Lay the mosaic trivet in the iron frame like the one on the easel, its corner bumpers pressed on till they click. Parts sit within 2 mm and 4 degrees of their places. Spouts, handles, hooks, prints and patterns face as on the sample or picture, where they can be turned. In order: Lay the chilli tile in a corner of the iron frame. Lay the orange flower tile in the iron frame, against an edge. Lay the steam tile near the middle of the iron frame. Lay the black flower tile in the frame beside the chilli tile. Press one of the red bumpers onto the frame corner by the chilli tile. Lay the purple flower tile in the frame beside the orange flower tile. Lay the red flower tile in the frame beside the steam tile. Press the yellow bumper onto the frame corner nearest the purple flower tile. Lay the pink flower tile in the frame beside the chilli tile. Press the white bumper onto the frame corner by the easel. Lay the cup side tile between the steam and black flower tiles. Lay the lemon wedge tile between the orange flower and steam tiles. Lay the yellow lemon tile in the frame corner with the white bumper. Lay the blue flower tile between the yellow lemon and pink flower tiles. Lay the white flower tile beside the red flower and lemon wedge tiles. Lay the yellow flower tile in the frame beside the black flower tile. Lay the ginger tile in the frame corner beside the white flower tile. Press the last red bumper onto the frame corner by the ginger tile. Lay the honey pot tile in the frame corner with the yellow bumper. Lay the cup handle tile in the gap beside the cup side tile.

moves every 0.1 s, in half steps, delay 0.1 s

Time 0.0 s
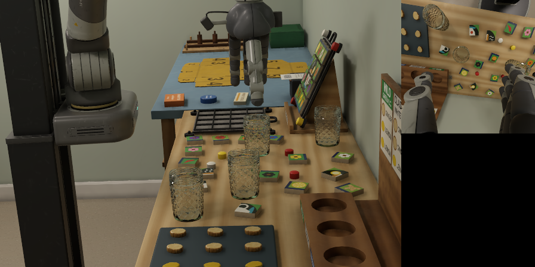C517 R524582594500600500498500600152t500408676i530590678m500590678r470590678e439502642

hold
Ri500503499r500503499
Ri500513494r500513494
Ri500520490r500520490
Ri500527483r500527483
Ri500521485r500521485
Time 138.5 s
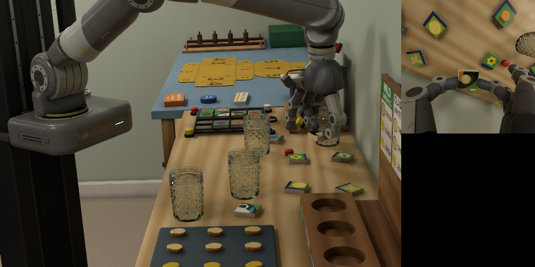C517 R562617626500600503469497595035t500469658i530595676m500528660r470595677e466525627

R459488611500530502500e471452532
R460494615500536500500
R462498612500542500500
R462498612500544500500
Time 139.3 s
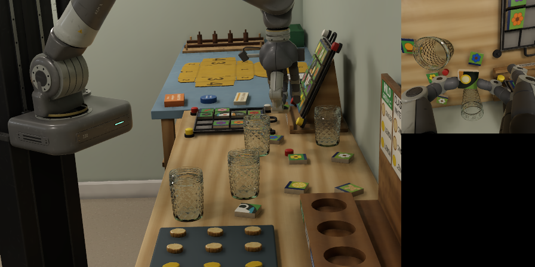C517 R544615675503600502538497593035t500469658i530594676m500528660r470595677e455506648

R449500601502572500500
R448498591502574500500
R451498586504574499500
R451500586504572499500
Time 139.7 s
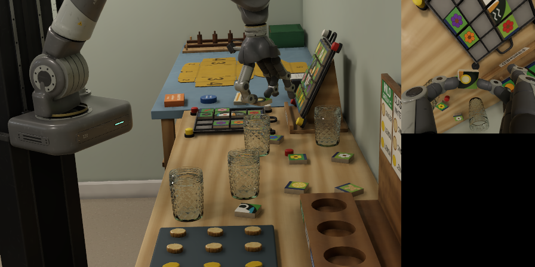C517 R533615696505600500581496558035t500469658i530594676m500528660r470595677e449500661

R453510584504572499500
R456522581504570499500
R462538573504562499500
R472560561502550500500
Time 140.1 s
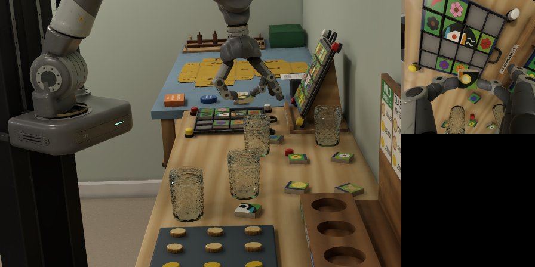C517 R524620714506600500599494510035t500469658i530594676m500528660r470595677e448499670

R483564539502534500500
R492550518502516500500
R495528505
hold
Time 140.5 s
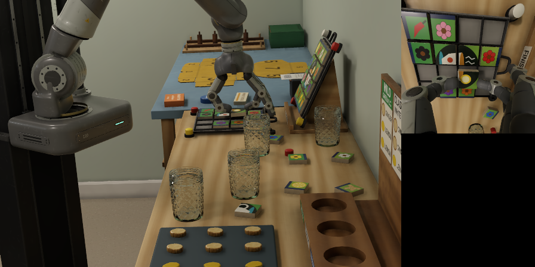C517 R521631719506600500600494494035t500469658i530594676m500528660r470595677e454502674

R500502500
Rt500512494m500483493r500500499
hold
R501498498
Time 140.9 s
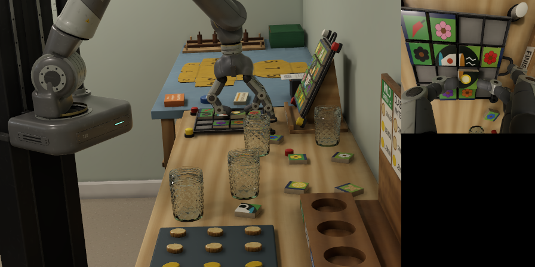C517 R521632719506600500600494495035t500469658i530594676m500528660r470594676e454502674

hold
hold
Ri500503499r500502499
Ri500511495r500511495
Ri500511494
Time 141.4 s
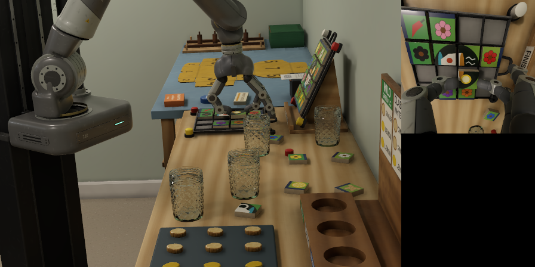C517 R521631719506600500600494495035t500470658i530599675m500528660r470598674e454502674

Ri500510494r500510494
Ri500510494r500510494
Ri500510493r500510493
Ri500510493r500510493
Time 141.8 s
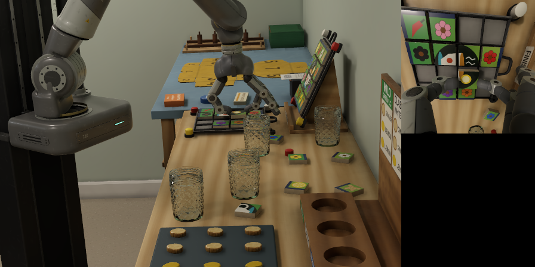C517 R521631719506600500600494495035t500470658i530612667m500528660r470612667e454502674

Ri500510493r500510493
Ri500509492r500509493
hold
hold
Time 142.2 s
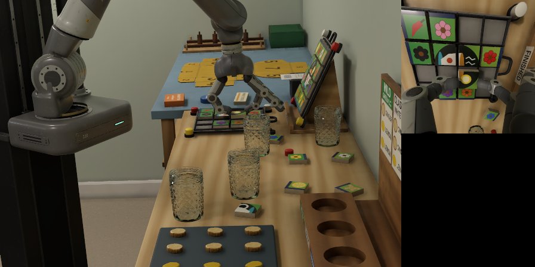C517 R521631719506600500600494495035t500470658i530620661m500528660r470623659e454502674

R500506500
R500514500
R500518500
R500516500
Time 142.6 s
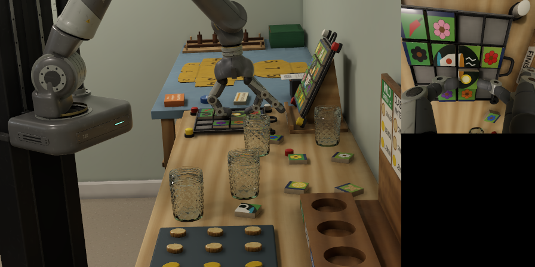C517 R521634719506600500600494495035t500470658i530619662m500528660r470624658e455503674

R498510500
hold
R500500498500498500500
hold
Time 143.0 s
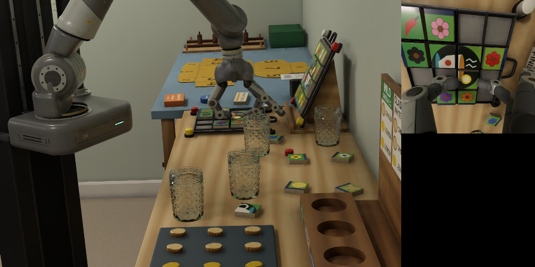C517 R521635719506600500600494495035t500470658i530619662m500528661r470624658e456503674

hold
Rt500509496i500503498m500487495r500502498
Rt500503499i500501499m500495499r500501499
Rt500499500i500500499m500501500r500499500
Rt500497500i500499501m500502500r500499501
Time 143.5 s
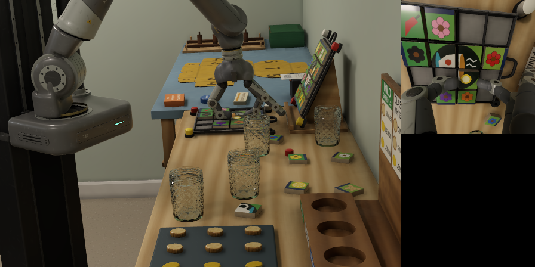C517 R521635719506600500600494495035t500470658i530620661m500528661r470625657e456503674

Rt500496500m500504500
Rt500494500i500502499m500506500
Ri500503498m500505499
Ri500503497
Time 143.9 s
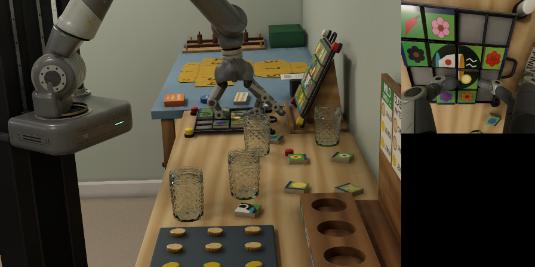C517 R521635719506600500600494495045t500465658i530621661m500534661r470624657e456503674

Ri500503497r500501500
Ri500503497
R500498500
R500484500
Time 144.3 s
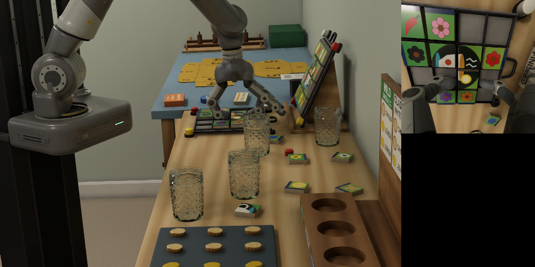C517 R521635719506600500600494495048t500463658i530624658m500535660r470625657e456503674

R501466498
R502442483500496500500
R506424466500492502500
R510424442500486502500
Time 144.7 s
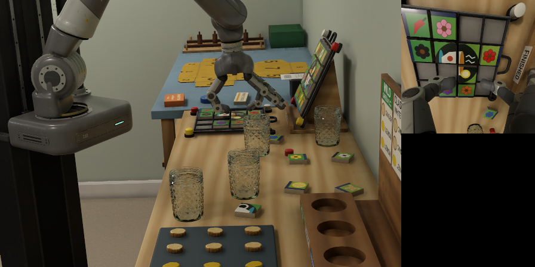C517 R522626716506600500600494498048t500463658i530624657m500535660r470624658e449499672

R514438424499480502500
R517454411499476502500
R518464405500474502500e477492465
R519472401500474500500
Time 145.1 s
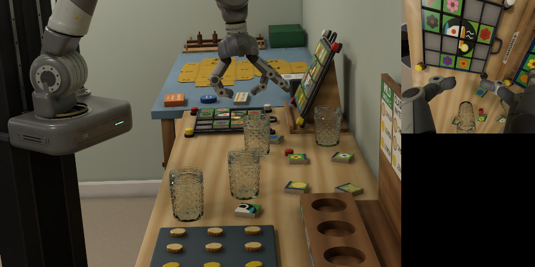C517 R525613700505600501599495514048t500463658i530624657m500535660r470624658e441496665

R520478398498474500500
R518484399498472500500
R518490399498472500500
R518492397500474502500
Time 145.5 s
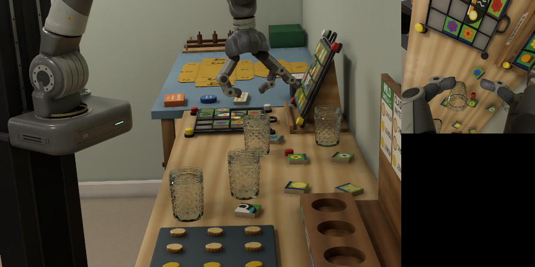C517 R529609677505600502594495534048t500463658i530624657m500535660r470624658e439496659

R520494398500472502500
R520496398498472500500
R518498399498472499500
R518500399500474500500
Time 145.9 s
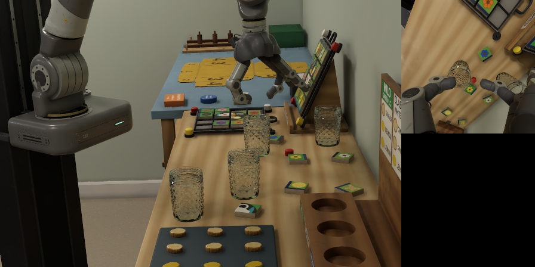C517 R533607655504600502584495553048t500463658i530624657m500535660r470624658e441498650

R520504396500474500500
R522506396498472500500
R520506398498472499500
R519510401500474498500
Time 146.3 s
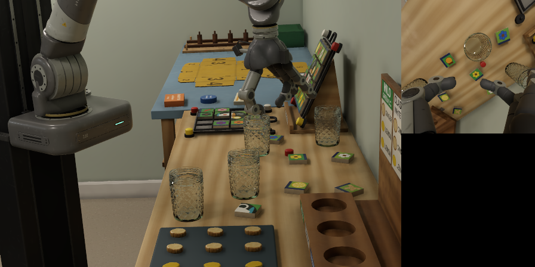C517 R538608632503600503571496570048t500463658i530624657m500535660r470624658e445504640

R518516399500474500500
R518522399500472500500
R519526403500474498500
R518536405498476499500
